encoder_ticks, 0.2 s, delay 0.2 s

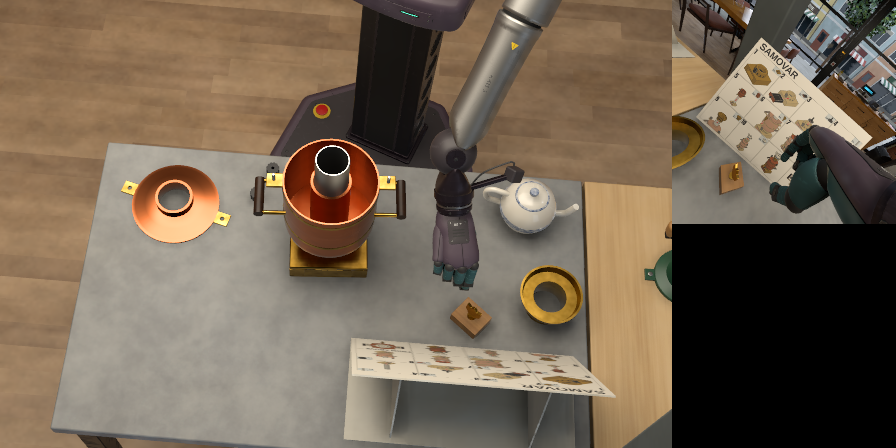R joints -72 65 -46 98 -48 -27 87, 516 363 976, 6 8 -100, 86 51 9, 20, tips 15 23 124, 15 71 125, 6 44 74, -10 40 66, -21 39 60. Torso joints 852. Base. Camera 1236 417 2571, -40 -16 -90, -44 90 3
1234,2790,1528,3169,1496,1737,3034,20,15,23,124,15,71,125,6,44,74,-10,40,66,-21,39,60,852,0,0,2048

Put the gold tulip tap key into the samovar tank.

1215,2837,1551,3164,1723,1776,3108,19,15,22,124,14,71,125,6,44,74,-10,40,66,-21,39,60,852,0,0,2048
